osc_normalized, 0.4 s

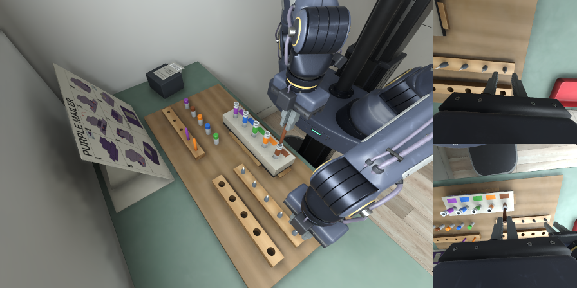R 402 66 216, 0 0 -100, 6 100 0, 8. L 517 248 87, 0 0 -100, 6 100 0, 30. Camera 742 252 611, -33 -50 -80, -80 59 -4

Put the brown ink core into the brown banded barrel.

[0.005, 0.005, -0.171, 0.000, 0.000, 0.000, 1.00, 0.000, 0.000, 0.000, 0.000, 0.000, 0.000, 0.45]
